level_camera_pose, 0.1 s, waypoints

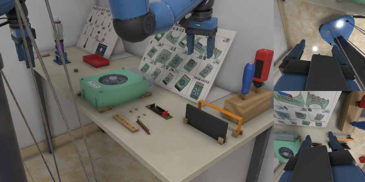R 224 247 857, 10 98 15, 78 1 -62, 62. L -407 284 874, 0 100 0, 61 0 -79, 94. Base. Camera 451, 0 42 91, 100 0 0
R556562464510598515578501438062 L398571469500600500561500421094 B500500500

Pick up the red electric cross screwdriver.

R573556458518597516566500425062 L398571469500600500560500420094 B500500501
